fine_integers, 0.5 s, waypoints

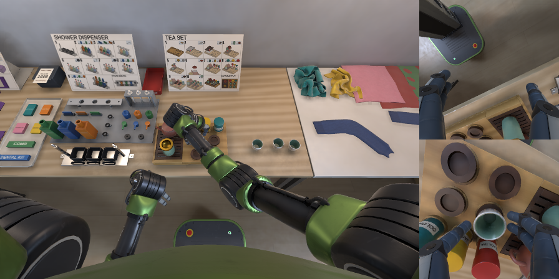R 541 61 882, 0 0 -100, -47 88 0, 62, tips 0 -40 145, 12 39 146, -12 39 147. L 282 230 917, 0 0 -100, 58 82 -1, 126, tips 0 75 145, 12 -74 146, -12 -74 146. Base. Head 0 62. Camera 97 2 1694, 47 0 -88, 0 -100 0
54062,6138,88181,7614,-30478,28,6227,0,-4017,14548,1152,3923,14638,-1151,3918,14686,28199,23024,91686,-9475,-29936,79,12610,0,7535,14531,1151,-7425,14644,-1152,-7425,14644,0,0,0,-12,10815

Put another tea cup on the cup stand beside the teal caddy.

53635,-1391,93144,8283,-30301,25,6280,0,-3973,14476,1151,4012,14639,-1152,3952,14687,28189,23014,91690,-9475,-29937,65,12610,0,7607,14514,1151,-7418,14650,-1151,-7418,14650,-15,-7,0,-23,10806
